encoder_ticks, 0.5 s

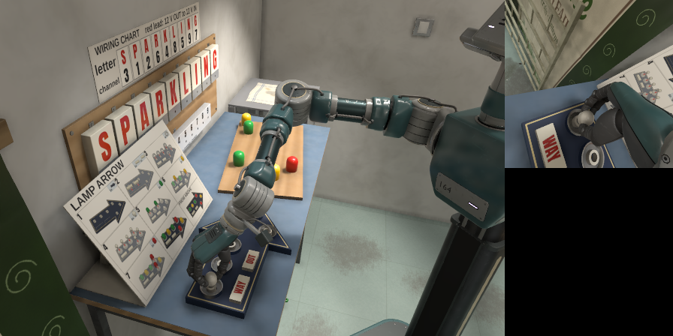R joints 95 39 -111 89 58 -53 68, 659 -143 66, 1 0 -100, 100 -3 1, 18, tips 15 31 124, 24 64 125, 7 65 125, -10 43 56, -22 42 50. Torso joints 700. Base. Camera 840 417 758, -37 -75 -55, -90 43 3
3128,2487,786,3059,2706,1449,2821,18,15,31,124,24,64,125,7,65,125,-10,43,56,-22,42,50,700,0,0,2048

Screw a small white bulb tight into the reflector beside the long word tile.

3090,2286,825,2864,2764,1012,3393,4,18,50,118,22,54,122,6,54,120,-10,43,56,-21,42,50,700,0,0,2048
